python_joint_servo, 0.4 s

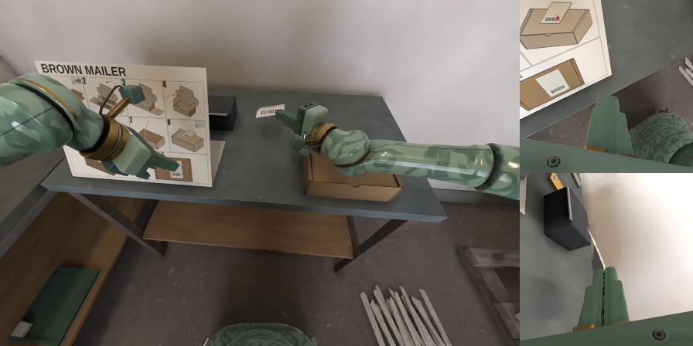R joints 87 43 -97 110 -16 -35 28, 623 -55 158, 78 62 -11, 14 -1 99, 0. L joints 70 62 -51 133 103 -94 50, 462 193 144, 36 -35 -87, -69 -72 1, 0. Torso joints 239. Base. Head 0 52. Camera 185 0 466, 62 0 -78, 0 -100 0
right.servo_j([1.522, 0.755, -1.687, 1.916, -0.276, -0.617, 0.487])
right.gripper.move(0.000)
left.servo_j([1.226, 1.078, -0.898, 2.328, 1.802, -1.647, 0.876])
left.gripper.move(0.000)
torso.move(0.239)
base.move(0.000, 0.000, 0.000)
head.move(0.000, 0.901)

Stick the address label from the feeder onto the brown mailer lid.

right.servo_j([1.440, 1.067, -1.651, 2.139, -0.454, -0.521, 0.533])
left.servo_j([1.245, 0.846, -0.955, 2.312, 1.633, -1.654, 0.990])
head.move(-0.001, 0.901)
